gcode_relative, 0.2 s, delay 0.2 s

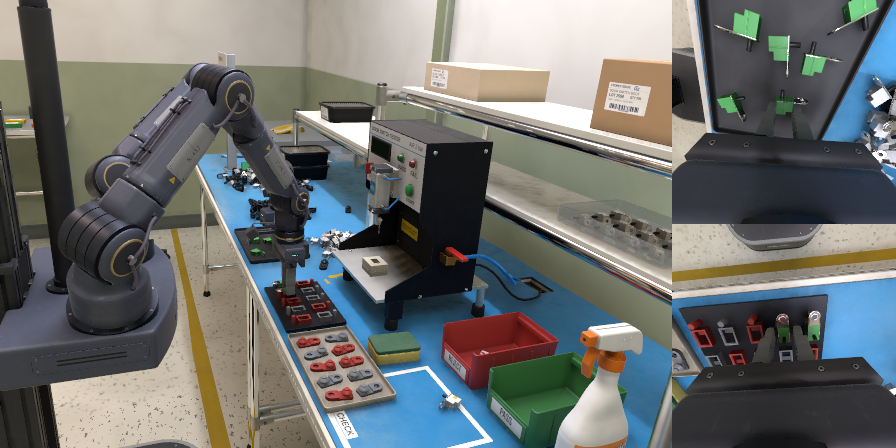R 440 15 37, 0 0 -100, -2 100 0, 26. L 490 303 19, 0 0 -100, 99 14 0, 22. Base. Camera 139 -1120 622, 32 88 -34, 94 -33 5

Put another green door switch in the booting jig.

T1 G91 G1 X0.3 Y1.4 Z18.4 A0.5 B0.0 C0.0 S26.0
T2 G91 G1 X-0.6 Y-0.7 Z12.3 A0.0 B0.1 C0.5 S0.3
